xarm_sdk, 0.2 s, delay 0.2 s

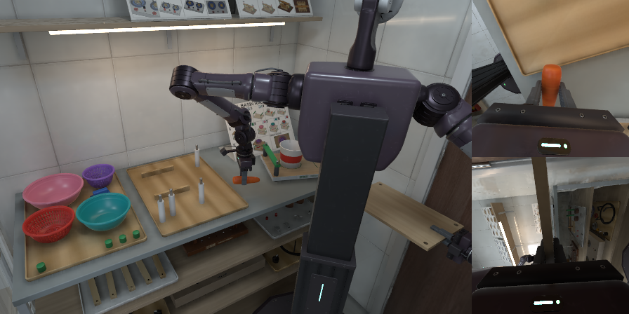R 150 -387 43, 70 71 -2, -2 -2 -100, 12. L 208 355 94, 0 0 -100, 92 40 0, 33. Base. Camera -909 110 823, 85 21 -48, 26 -97 2
right.set_servo_cartesian([149.7, -387.1, 43.2, -91.4, 0.0, -44.5])
right.set_gripper_position(93)
left.set_servo_cartesian([208.0, 354.9, 93.6, 179.8, 0.2, 113.8])
left.set_gripper_position(254)
base.move(0.0, 0.0, 0.0)

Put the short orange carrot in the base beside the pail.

right.set_servo_cartesian([150.2, -386.8, 44.7, -89.9, 0.1, -44.6])
right.set_gripper_position(0)
left.set_servo_cartesian([285.0, 295.3, 129.0, 179.9, 0.2, 96.4])
left.set_gripper_position(0)
base.move(-0.2, 0.0, 0.0)
